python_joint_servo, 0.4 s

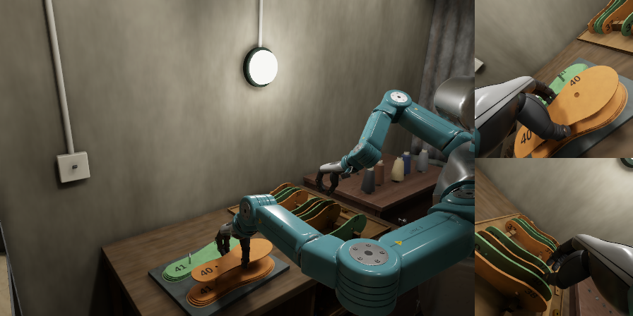R joints 128 15 -116 119 65 -89 121, 495 -86 142, 17 -13 -98, 93 -31 20, 13, tips 15 33 124, 24 61 125, 6 61 125. L joints 85 70 -76 97 78 -53 15, 568 369 86, 2 -4 -100, -97 24 -3, 61, tips 16 -10 124, 24 -88 125, 6 -84 125. Torso joints 265. Base. Camera 115 996 614, 55 -78 -30, -81 -58 0
right.servo_j([2.226, 0.270, -2.021, 2.076, 1.134, -1.557, 2.120])
right.gripper.move(0.013)
right.move_thumb(0.015, 0.033, 0.124)
right.move_index(0.024, 0.061, 0.125)
right.move_middle(0.006, 0.061, 0.125)
left.servo_j([1.477, 1.223, -1.328, 1.691, 1.355, -0.922, 0.267])
left.gripper.move(0.061)
left.move_thumb(0.016, -0.010, 0.124)
left.move_index(0.024, -0.088, 0.125)
left.move_middle(0.006, -0.084, 0.125)
torso.move(0.265)
base.move(0.000, 0.000, 0.000)

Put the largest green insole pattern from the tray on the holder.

right.servo_j([2.230, 0.266, -2.034, 2.083, 1.126, -1.553, 2.121])
right.gripper.move(0.014)
right.move_thumb(0.016, 0.033, 0.124)
left.servo_j([1.476, 1.216, -1.334, 1.685, 1.334, -0.937, 0.286])
left.gripper.move(0.046)
left.move_thumb(0.017, -0.026, 0.123)
left.move_index(0.023, -0.079, 0.125)
left.move_middle(0.006, -0.076, 0.124)
